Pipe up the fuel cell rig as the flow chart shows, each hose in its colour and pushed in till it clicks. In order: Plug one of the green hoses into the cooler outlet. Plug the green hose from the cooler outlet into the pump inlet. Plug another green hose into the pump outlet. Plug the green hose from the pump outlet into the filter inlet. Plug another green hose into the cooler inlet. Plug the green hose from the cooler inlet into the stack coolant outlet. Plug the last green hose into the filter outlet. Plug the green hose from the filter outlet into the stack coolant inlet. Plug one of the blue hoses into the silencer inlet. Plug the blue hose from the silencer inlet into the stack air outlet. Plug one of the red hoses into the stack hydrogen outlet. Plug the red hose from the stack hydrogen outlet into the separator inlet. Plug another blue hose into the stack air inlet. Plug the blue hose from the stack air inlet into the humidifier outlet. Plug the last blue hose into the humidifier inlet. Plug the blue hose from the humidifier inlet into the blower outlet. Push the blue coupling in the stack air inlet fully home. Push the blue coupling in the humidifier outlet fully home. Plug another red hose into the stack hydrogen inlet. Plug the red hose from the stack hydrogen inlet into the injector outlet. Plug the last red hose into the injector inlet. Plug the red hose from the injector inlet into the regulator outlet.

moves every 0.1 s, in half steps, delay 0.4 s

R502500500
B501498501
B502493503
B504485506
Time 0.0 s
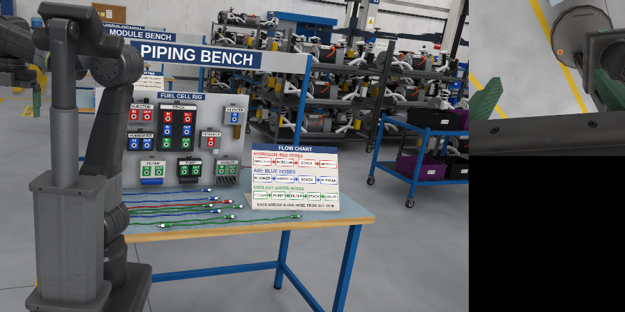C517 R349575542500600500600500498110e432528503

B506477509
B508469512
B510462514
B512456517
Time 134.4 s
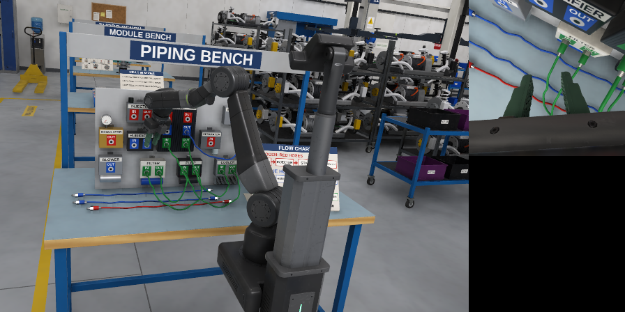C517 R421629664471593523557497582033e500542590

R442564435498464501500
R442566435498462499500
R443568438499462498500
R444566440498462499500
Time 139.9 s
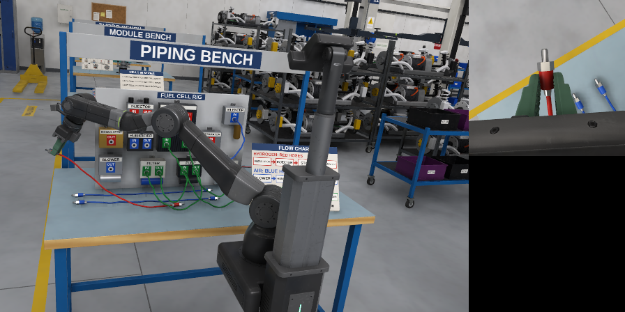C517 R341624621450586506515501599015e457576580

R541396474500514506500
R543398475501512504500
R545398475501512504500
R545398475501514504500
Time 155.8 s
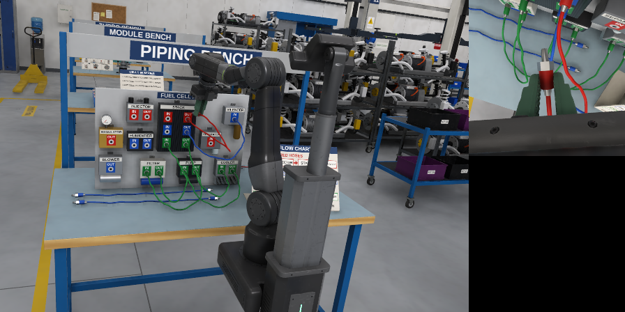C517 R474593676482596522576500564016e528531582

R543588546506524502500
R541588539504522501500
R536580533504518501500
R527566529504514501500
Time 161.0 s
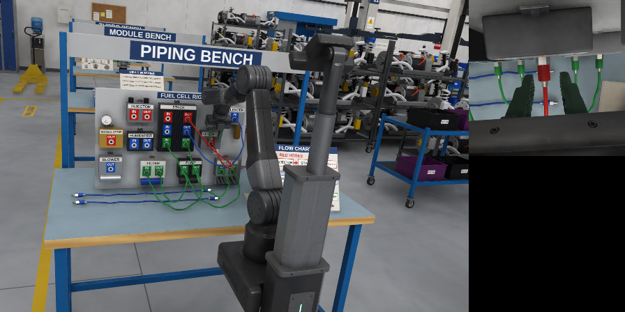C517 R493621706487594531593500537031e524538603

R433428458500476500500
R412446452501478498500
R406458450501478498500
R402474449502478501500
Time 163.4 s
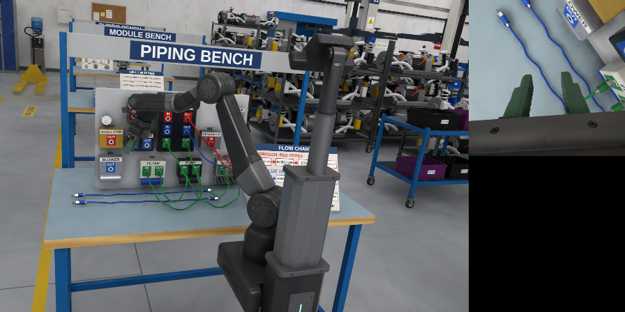C517 R400637655463593506516500599034e488550594

R428572460499480504500
R431570463499480504500
R439566468499482502500
R457556475501488502500
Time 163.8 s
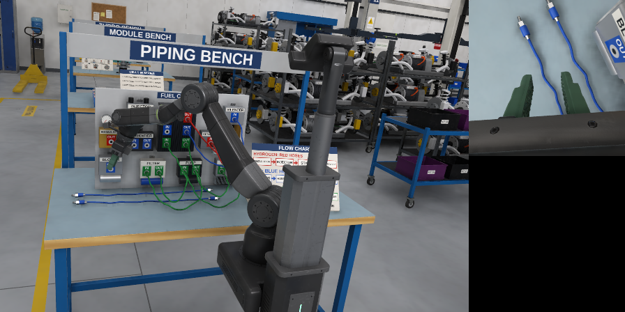C517 R384653647461592500500500600034e475561595

R475544485499492502500
R492522491499496502500
R499508498
hold
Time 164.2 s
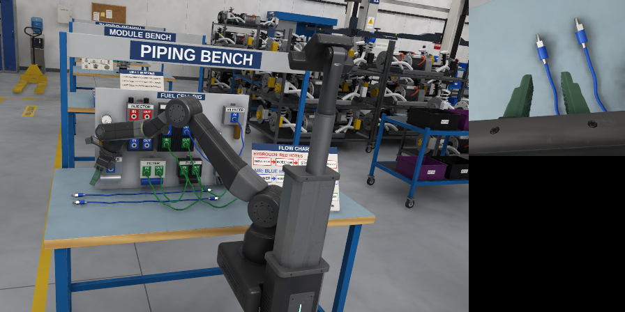C517 R371667640461592495488500599034e464573596

hold
hold
hold
R504496499
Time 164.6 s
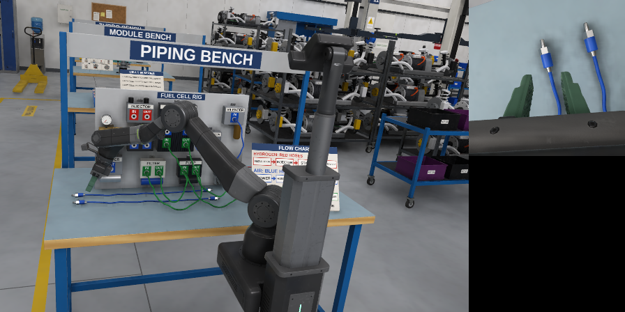C517 R369671639460592494486500599034e462575596

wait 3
R492522498
R483546495501502498500
R477560493
R476554495
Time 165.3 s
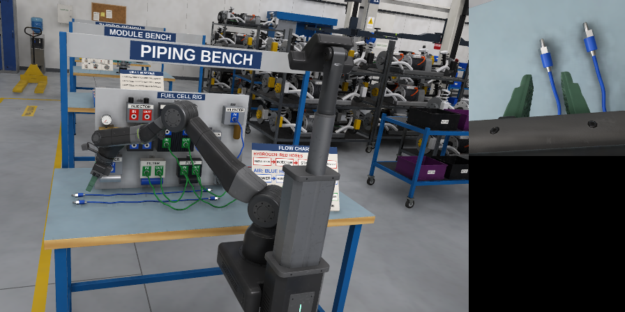C517 R369670639460592494486500599034e462575596

R484542497
R490530497
R495516496
R497508497
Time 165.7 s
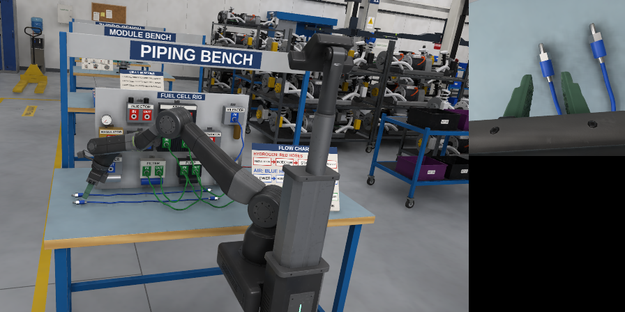C517 R365682639461592494487500599034e457584596

hold
R502500499
R502498499500500500467
hold
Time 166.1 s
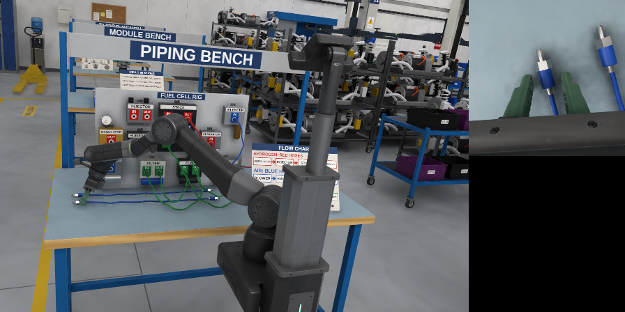C517 R363687638461592495487500599034e455588597

hold
hold
hold
hold
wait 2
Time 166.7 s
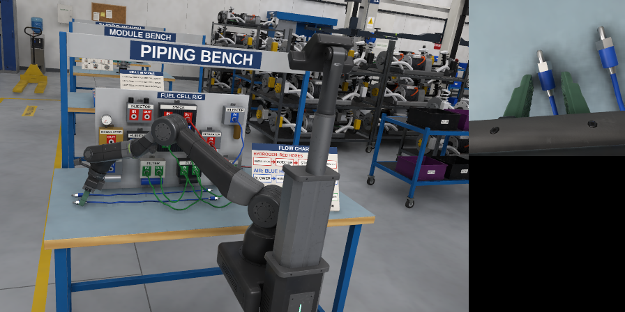C517 R362687638461592494487500599023e454588597

R491468495501502502500
R476436489502506507500
R454416478503510511500
R435416473502512515500
R423418469501512517500
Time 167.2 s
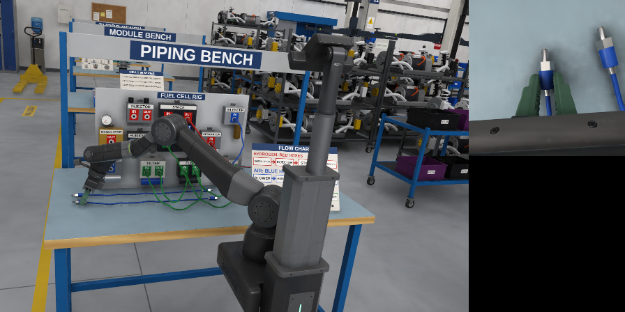C517 R362685638461592495487500599015e455588596

R422418469503514520500
R422418469505516520500
R422418469505516520500
R422418469505516520500
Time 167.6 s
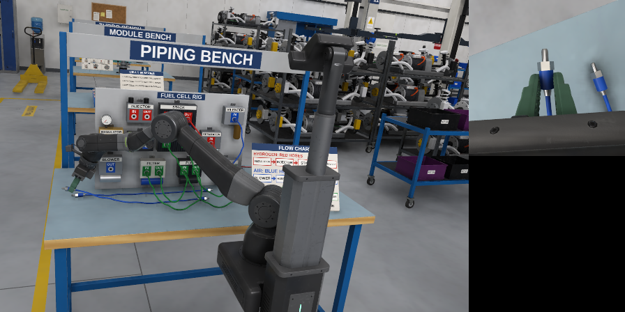C517 R349668633452588500495498600015e454585591

R430416469505518520500
R458408465505522518500
R494404465504526514500
R535402466502526507500
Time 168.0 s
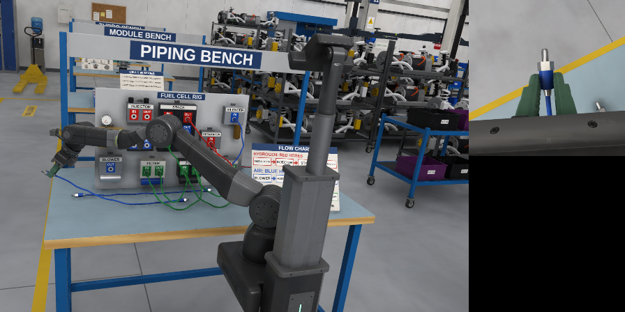C517 R331651627441580509508495600015e450589584

R565414471499522502500
R583420474500518500500
R584424475499516498500
R585426473497516495500
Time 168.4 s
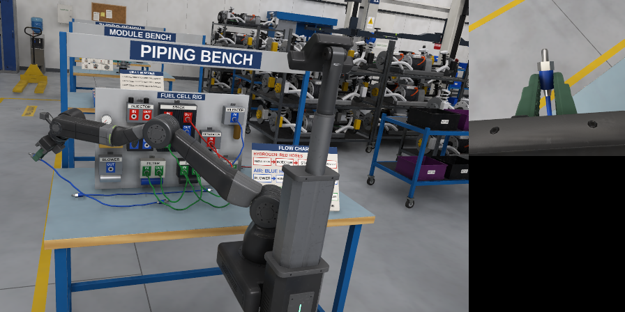C517 R328632620436574521526494596015e453580576

R586426475497514495500
R587426473497514495500
R588426476497514495500
R588428476497514495500
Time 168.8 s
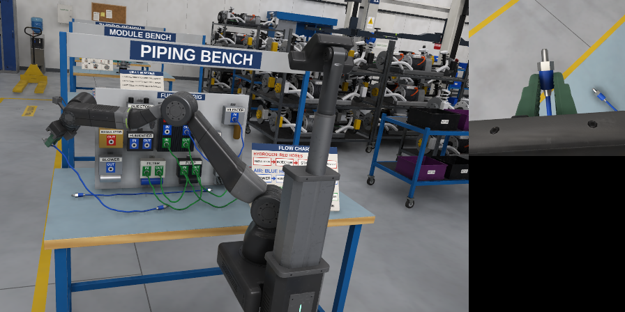C517 R345615614440574529538495593015e468560570

R588428476497512495500
R588428476497512495500
R590428478497514495500
R592430479495514494500
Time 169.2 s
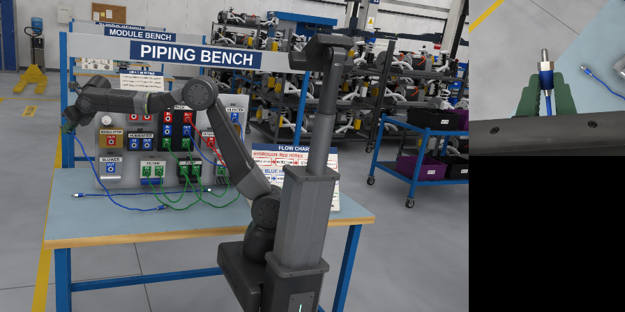C517 R363600609445576533547495588015e485546566

R592430479495514494500
R591432481495516494500
R594436486493520494500
R594454506492524493500
